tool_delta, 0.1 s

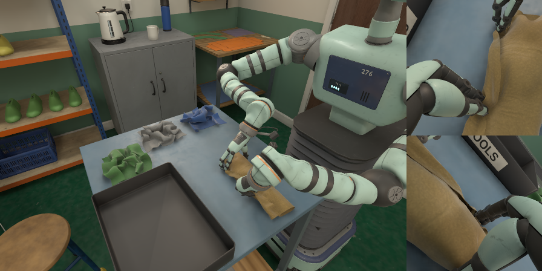R 109 565 583, 0 100 0, -85 0 -53, 81, tips 13 -11 103, 18 86 105, 4 90 105. L 148 549 446, 47 83 29, 88 -44 -18, 0, tips 13 -37 105, 19 -44 106, 3 -41 106. Base. Camera 576, -1 60 80, 100 1 0

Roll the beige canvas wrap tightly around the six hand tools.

R500500500500500500500t500500500i500505498m500500500 L500500500t503469484i496522489m501510494 B500500500
